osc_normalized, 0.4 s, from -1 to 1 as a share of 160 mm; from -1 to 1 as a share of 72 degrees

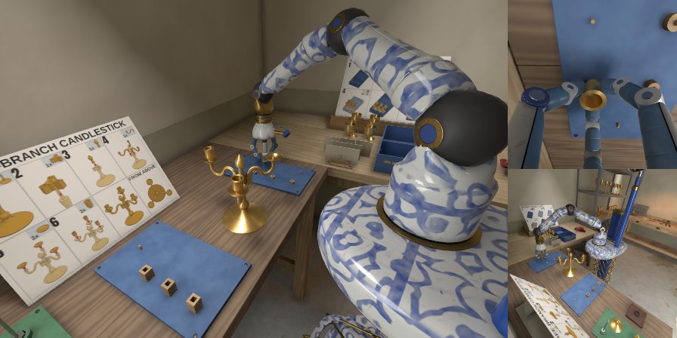R 597 -198 841, 1 -1 -100, 33 95 0, 23, tips 0 -18 147, 17 10 147, -18 11 147. Base. Camera 65 452 1274, 58 -64 -50, -76 -65 -5

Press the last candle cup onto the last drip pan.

[0.000, 0.000, 0.000, 0.000, 0.000, 0.000, 0.94, 0.000, 0.113, -0.054, -0.095, -0.059, -0.066, 0.128, -0.075, -0.071, 0.000, 0.000, 0.000]
